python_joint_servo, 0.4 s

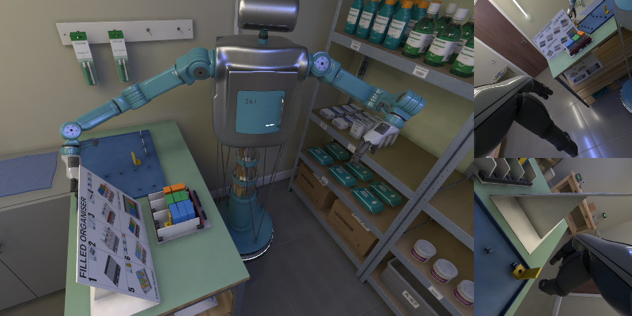R joints -17 58 33 54 95 -56 -87, 289 -727 106, 11 -28 -96, 94 35 1, 22, tips 15 21 124, 15 72 125, 6 44 74. L joints 29 63 -9 109 95 -86 -37, 400 329 302, 0 0 -100, -42 91 0, 96, tips 15 12 123, 21 -106 124, 4 -106 125. Torso joints 449. Base. Camera 1044 -264 857, -76 15 -63, 14 99 6
right.servo_j([-0.295, 1.016, 0.579, 0.948, 1.651, -0.975, -1.523])
right.gripper.move(0.022)
right.move_thumb(0.015, 0.021, 0.124)
right.move_index(0.015, 0.072, 0.125)
right.move_middle(0.006, 0.044, 0.074)
left.servo_j([0.509, 1.097, -0.164, 1.900, 1.664, -1.506, -0.645])
left.gripper.move(0.096)
left.move_thumb(0.015, 0.012, 0.123)
left.move_index(0.021, -0.106, 0.124)
left.move_middle(0.004, -0.106, 0.125)
torso.move(0.449)
base.move(0.000, 0.000, 0.000)

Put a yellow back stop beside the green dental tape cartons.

right.servo_j([-0.169, 0.986, 0.493, 0.820, 1.641, -0.960, -1.613])
right.move_thumb(0.015, 0.020, 0.124)
right.move_index(0.015, 0.072, 0.126)
left.servo_j([0.508, 1.097, -0.163, 1.900, 1.664, -1.506, -0.645])
